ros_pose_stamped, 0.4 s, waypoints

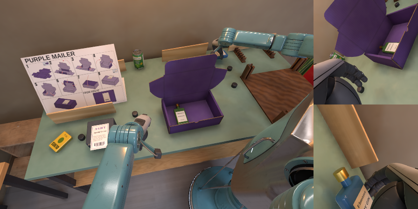R 566 -468 866, -19 -32 -93, 87 -49 0, 53, tips 16 11 124, 21 79 125, 4 79 125. L 439 249 953, 7 5 -100, -56 83 0, 84, tips 15 3 124, 21 -96 125, 4 -96 126. Base. Camera 195 385 1517, 45 -39 -81, -69 -73 -4
right_pose: {position: {x: 0.5662, y: -0.4679, z: 0.8657}, orientation: {x: 0.848, y: 0.495, z: -0.166, w: 0.094}}
right_gripper: {position: 0.0526}
right_thumb: {thumb_x: 0.0156, thumb_y: 0.0114, thumb_z: 0.1242}
right_index: {index_x: 0.0214, index_y: 0.0787, index_z: 0.1251}
right_middle: {middle_x: 0.0039, middle_y: 0.0793, middle_z: 0.1249}
left_pose: {position: {x: 0.4393, y: 0.2493, z: 0.9532}, orientation: {x: -0.295, y: 0.954, z: 0.011, w: 0.041}}
left_gripper: {position: 0.0837}
left_thumb: {thumb_x: 0.0150, thumb_y: 0.0028, thumb_z: 0.1245}
left_index: {index_x: 0.0210, index_y: -0.0955, index_z: 0.1253}
left_middle: {middle_x: 0.0037, middle_y: -0.0962, middle_z: 0.1256}
base: {forward: 0.0000, left: 0.0000, turn_left: 0.000}

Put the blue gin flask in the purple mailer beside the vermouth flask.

right_pose: {position: {x: 0.5671, y: -0.4678, z: 0.9641}, orientation: {x: 0.848, y: 0.495, z: -0.165, w: 0.095}}
right_gripper: {position: 0.0382}
right_thumb: {thumb_x: 0.0165, thumb_y: 0.0318, thumb_z: 0.1212}
right_index: {index_x: 0.0209, index_y: 0.0646, index_z: 0.1230}
right_middle: {middle_x: 0.0040, middle_y: 0.0723, middle_z: 0.1237}
left_pose: {position: {x: 0.4391, y: 0.2494, z: 0.9534}, orientation: {x: -0.295, y: 0.954, z: 0.011, w: 0.041}}
left_thumb: {thumb_x: 0.0151, thumb_y: 0.0027, thumb_z: 0.1245}
left_index: {index_x: 0.0210, index_y: -0.0957, index_z: 0.1252}
left_middle: {middle_x: 0.0037, middle_y: -0.0959, middle_z: 0.1256}
base: {forward: 0.0000, left: 0.0003, turn_left: 0.000}
